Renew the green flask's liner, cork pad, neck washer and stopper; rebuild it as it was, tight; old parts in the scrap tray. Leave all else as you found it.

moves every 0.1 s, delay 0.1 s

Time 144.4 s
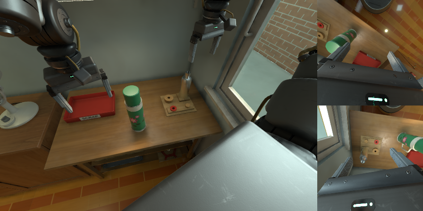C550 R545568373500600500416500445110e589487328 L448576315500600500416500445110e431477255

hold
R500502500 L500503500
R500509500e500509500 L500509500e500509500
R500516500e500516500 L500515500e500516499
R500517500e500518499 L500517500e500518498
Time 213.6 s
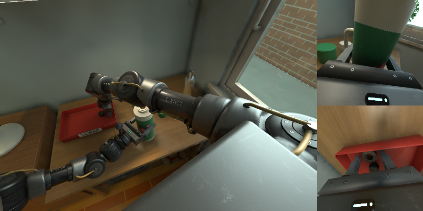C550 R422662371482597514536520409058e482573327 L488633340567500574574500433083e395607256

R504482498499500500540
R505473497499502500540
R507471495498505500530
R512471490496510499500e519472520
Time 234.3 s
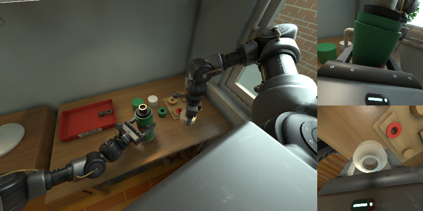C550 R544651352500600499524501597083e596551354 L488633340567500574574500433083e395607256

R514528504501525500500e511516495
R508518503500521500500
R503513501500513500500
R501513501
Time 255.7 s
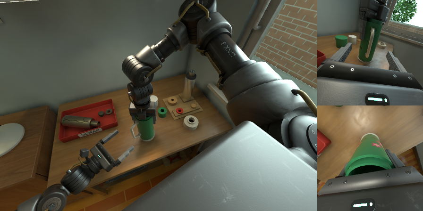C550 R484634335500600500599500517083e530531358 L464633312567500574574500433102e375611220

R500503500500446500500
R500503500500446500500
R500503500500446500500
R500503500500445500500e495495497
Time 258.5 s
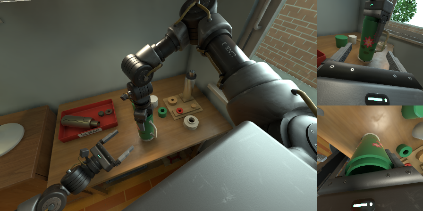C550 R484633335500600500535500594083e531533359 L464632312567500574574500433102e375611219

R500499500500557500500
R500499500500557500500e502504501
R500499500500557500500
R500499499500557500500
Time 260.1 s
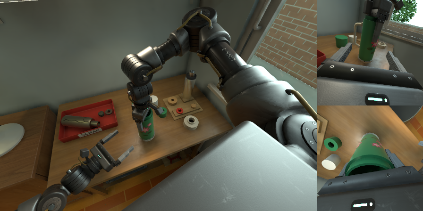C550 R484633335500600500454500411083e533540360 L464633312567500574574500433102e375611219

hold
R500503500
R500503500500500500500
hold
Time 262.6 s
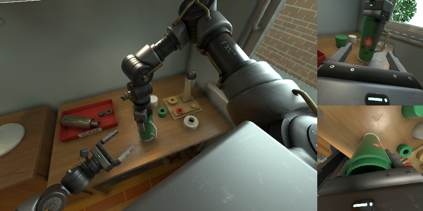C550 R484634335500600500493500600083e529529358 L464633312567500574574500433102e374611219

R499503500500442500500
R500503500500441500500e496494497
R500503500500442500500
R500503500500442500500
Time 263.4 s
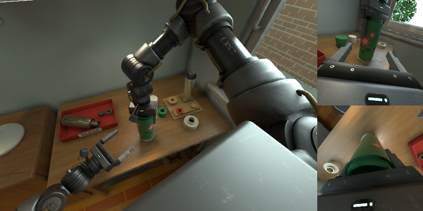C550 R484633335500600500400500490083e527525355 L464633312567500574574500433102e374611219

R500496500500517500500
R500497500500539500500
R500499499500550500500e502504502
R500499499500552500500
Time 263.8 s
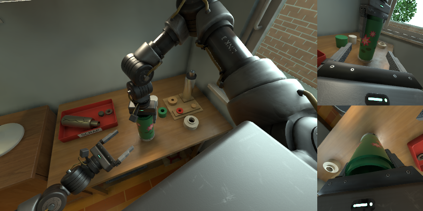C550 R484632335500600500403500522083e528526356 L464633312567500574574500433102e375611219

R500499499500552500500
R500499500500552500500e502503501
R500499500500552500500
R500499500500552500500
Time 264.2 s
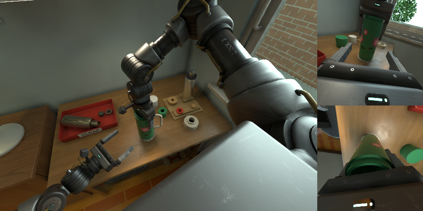C550 R484632335500600500445500583083e529527357 L464633312567500574574500433102e375611219

R500499499500552500500
R500499500500552500500e503503502
R500499500500552500500
R500499500500552500500
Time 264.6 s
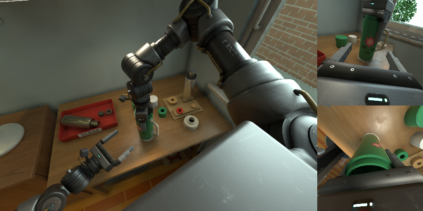C550 R484632335500600499517501599083e530530358 L464633312567500574574500433102e375611219

R500499499500552500500e501504501
R500499499500549500500
R500502499500531500500
R501505500500508500500
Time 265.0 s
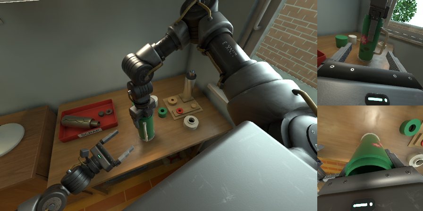C550 R484633335500600500577501564083e531532358 L464633312567500574574500433102e375611219

R500503500500481500500
R501503500500460500500
R501503500500450500500e497495498
R501503500500446500500
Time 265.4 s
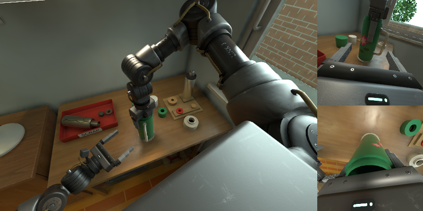C550 R484633335500600500553500585083e530531358 L464633312567500574574500433102e375612219

R501503500500446500500
R501503500500447500500
R501503500500447500500e495495497
R501503500500447500500
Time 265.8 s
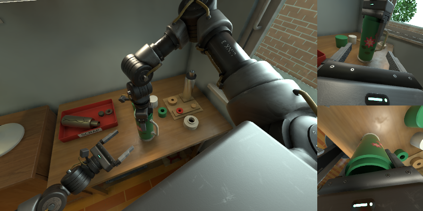C550 R484633335500600500480500598083e529528357 L464633312567500574574500433102e375611219

R501503500500446500500
R501503500500446500500
R501503500500446500500e497495498
R501503500500447500500
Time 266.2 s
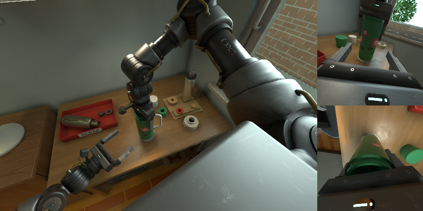C550 R484633335500600500418500557083e528526356 L464633312567500574574500433102e375611219

R501502500500447500500
R501501500500450500500
R501494500500468500500
R501485500500487500500e502484495
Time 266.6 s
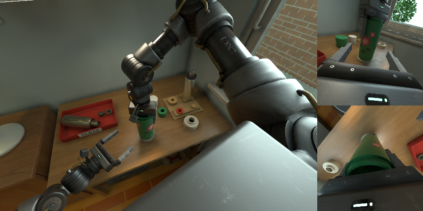C550 R484633335500600500401500490083e528524355 L464633312567500574574500433102e375611219

R500480500
R500481499
R500488500
hold
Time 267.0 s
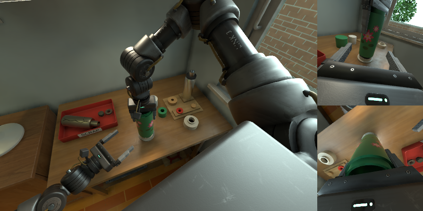C550 R484625335500600500401500485083e529518354 L464632312567500574574500433102e375611220

hold
hold
R500499499
hold
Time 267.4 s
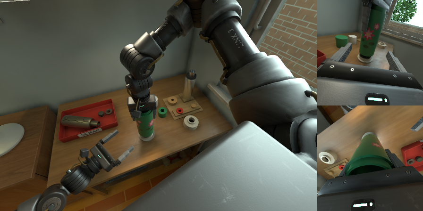C550 R484625335500600500401500485083e529518354 L464633312567500574574500433102e375611219

hold
hold
R502497501500504500500
R505494501500509500500
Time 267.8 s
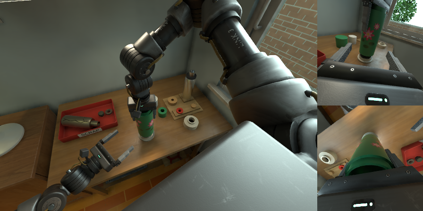C550 R484625335500600500401500487083e530518354 L464633312567500574574500433102e375611219

R514493503500514500500
R524494505500519500500e527503507
R537498509500522500500e541511511
R547504511500523500500e550514511
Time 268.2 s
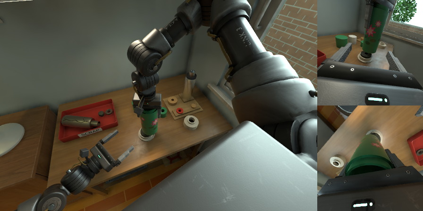C550 R494623337500600500401500512083e541519357 L464633312567500574574500433102e375611219

R552510511500522500500e557522511
R549512510500521500500e554523507
R543515509500521499500e547522504
R536516507500520499500e541526502
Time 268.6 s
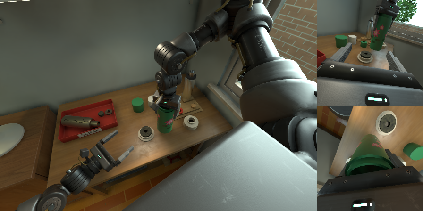C550 R514628342500600500410500543083e563528360 L464633312567500574574500433102e374611219

R525514505500517499500
R514512503500513500500
R505511501500508500500
R501511499
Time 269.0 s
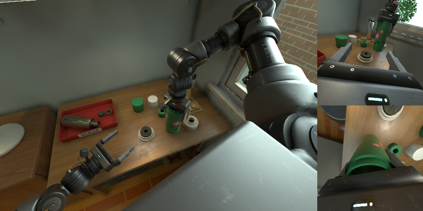C550 R521634344500600500420500560083e571535360 L464633312567500574574500433102e374611219

R499508500
R500505500
R500504500
R500504499
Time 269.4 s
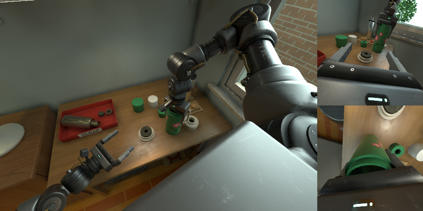C550 R521637344500600500420500560083e571537361 L464633312567500574574500433102e375611219

hold
hold
hold
R500500500500500500515
hold
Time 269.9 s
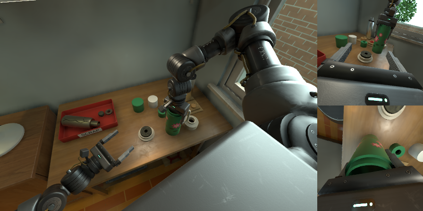C550 R521637344500600500420500560083e570538361 L464633312567500574574500433102e374611219

hold
hold
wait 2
R500499500
R500490500
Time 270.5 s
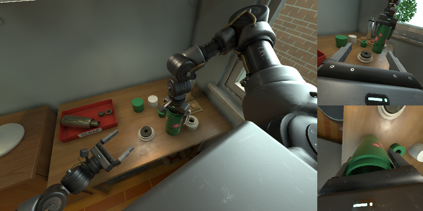C550 R521638344500600500420500560098e570538361 L464633312567500574574500433102e375611219

R500479500
R500465500
R500458499
R500459500e507469490
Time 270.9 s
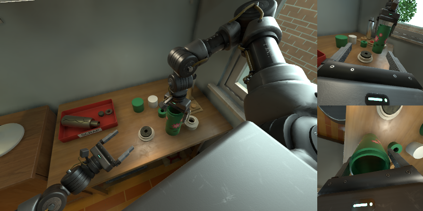C550 R521627344500600500420500560098e573529359 L464633312567500574574500433102e375611219

R500467499500502500500
R498478498500508500500
R494488495499515500500
R486498491499520500500
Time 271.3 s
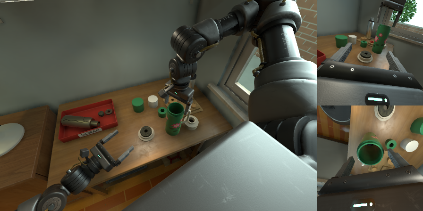C550 R520615343500600500425500566098e574522356 L464633312567500574574500433102e374611219

R478506488500522500500
R470518486500523499500
R463529487500523500500
R461537490500521500500
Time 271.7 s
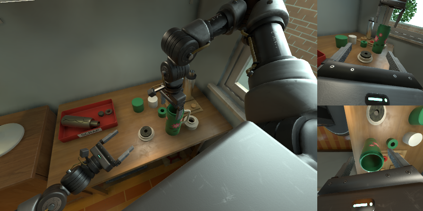C550 R511619338501600500450501586098e558525360 L464633312567500574574500433102e374611219

R463540493500519500500e450528507
R465542496500517501500e454530503
R466543498500516501483
R468543499500517501500
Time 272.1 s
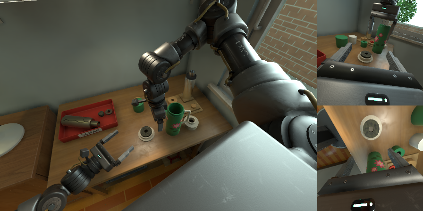C550 R495636335501600499475501597098e538538361 L464633312567500574574500433102e375611219

R473539500501517501500
R481530501501516500500
R488521501500514500500
R495510501500508501500
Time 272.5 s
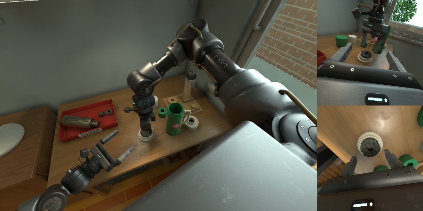C550 R485651335501600499498501600081e529549360 L464633312567500574574500433102e375611219

hold
R500500500
R500500500500500500500
hold
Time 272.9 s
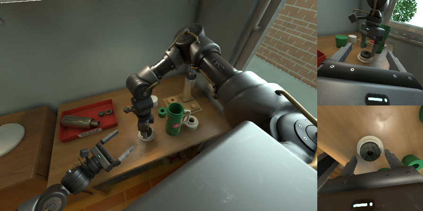C550 R484653335500600499503501600081e529550360 L464633312567500574574500433102e374611219

hold
hold
R500505500
R500510500
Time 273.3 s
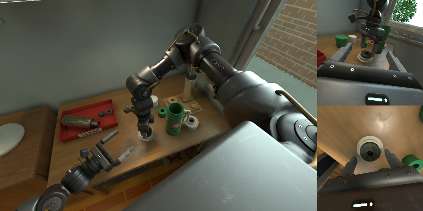C550 R484653335500600499503501600081e529551360 L464633312567500574574500433102e375611219

R500512500
R500510500
R500506500
R500502500
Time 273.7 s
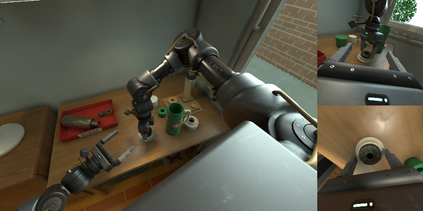C550 R484658335500600499503501600081e528554360 L464633312567500574574500433102e375611219

hold
R500500500500500500473
hold
hold
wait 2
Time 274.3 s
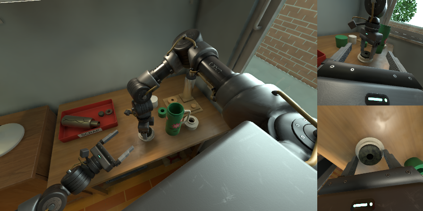C550 R484658335500600499503501600061e528554360 L464633312567500574574500433102e375611219

hold
R500498500
R500491500
R500483500501500500496
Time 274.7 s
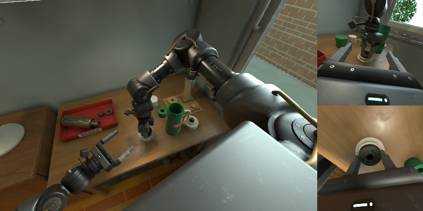C550 R484657335500600499503501600058e528553360 L464633312567500574574500433102e375611219

R498481500501498500500
R494483501500496500500e497484499
R484488506500494501500e491487497
R474492512501492501500
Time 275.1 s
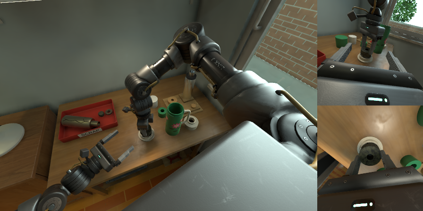C550 R482650335500600500499500600058e527547359 L464633312567500574574500433102e374611219

R462494516501491502500
R453494518502492502500
R449494520502492502500
R449495520502492501500
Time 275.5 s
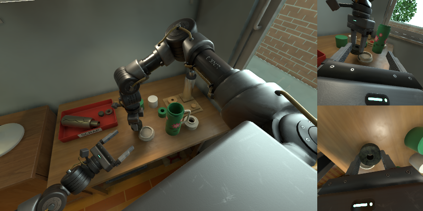C550 R465647342498600502487498599058e515546355 L464633312567500574574500433102e374611219

R450495520501493501500
R450496520501493502500
R449496521502492502500
R451497519502492501500
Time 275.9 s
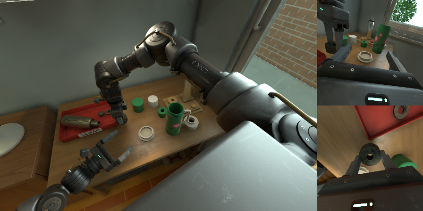C550 R444645350496600502477497597058e499547346 L464633312567500574574500433102e375611219

R457499516502492501500
R466501513502492502500
R479505509502493502500
R490511505502495501500
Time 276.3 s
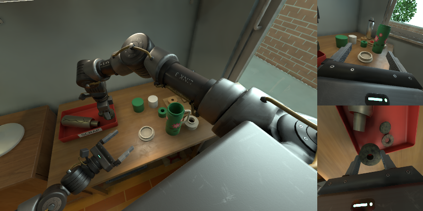C550 R428645356494600504465494594058e487551335 L464633312567500574574500433102e375611219

R497521502
R499527501
R500525500e498524494
R500517500e498518496
